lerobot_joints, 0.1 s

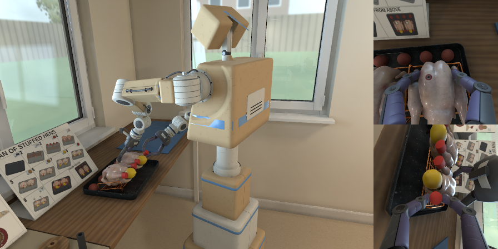R joints 25 4 -50 83 -25 -33 43, 426 98 103, 43 71 -56, 53 30 80, 17, tips 0 -17 145, 0 16 145. L joints 87 7 -123 81 -58 -32 -85, 514 185 92, 53 17 -83, 32 -95 1, 61, tips 0 40 145, 0 -38 146. Torso joints 589. Base. Camera -462 961 659, 55 -77 -32, -82 -58 -3
{"right_j1.pos": 25.3, "right_j2.pos": 4.2, "right_j3.pos": -50.3, "right_j4.pos": 82.7, "right_j5.pos": -25.3, "right_j6.pos": -32.7, "right_j7.pos": 43.5, "right_grip.pos": 13, "right_thumb_x.pos": 0.0, "right_thumb_y.pos": -17.1, "right_thumb_z.pos": 145.3, "right_index_x.pos": 0.0, "right_index_y.pos": 16.2, "right_index_z.pos": 145.2, "left_j1.pos": 87.1, "left_j2.pos": 7.2, "left_j3.pos": -123.5, "left_j4.pos": 81.0, "left_j5.pos": -58.0, "left_j6.pos": -32.1, "left_j7.pos": -85.5, "left_grip.pos": 48, "left_thumb_x.pos": 0.0, "left_thumb_y.pos": 39.9, "left_thumb_z.pos": 145.4, "left_index_x.pos": 0.0, "left_index_y.pos": -37.8, "left_index_z.pos": 146.0, "t1.pos": 588.8, "forward.pos": 0.0, "left.pos": 0.0, "turn_left.pos": 0.0}

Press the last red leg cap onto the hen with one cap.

{"right_j1.pos": 22.9, "right_j2.pos": 5.4, "right_j3.pos": -52.7, "right_j4.pos": 82.2, "right_j5.pos": -17.8, "right_j6.pos": -26.9, "right_j7.pos": 37.0, "right_grip.pos": 2, "right_thumb_x.pos": 0.0, "right_thumb_y.pos": -1.1, "right_thumb_z.pos": 138.3, "right_index_x.pos": 0.0, "right_index_y.pos": -4.5, "right_index_z.pos": 136.1, "left_j1.pos": 87.0, "left_j2.pos": 7.2, "left_j3.pos": -123.5, "left_j4.pos": 81.1, "left_j5.pos": -57.9, "left_j6.pos": -32.0, "left_j7.pos": -85.6, "left_grip.pos": 37, "left_thumb_x.pos": 0.0, "left_thumb_y.pos": 6.7, "left_thumb_z.pos": 135.6, "left_index_x.pos": 0.0, "left_index_y.pos": 8.3, "left_index_z.pos": 128.0, "t1.pos": 588.7, "forward.pos": 0.0, "left.pos": 0.1, "turn_left.pos": 0.0}
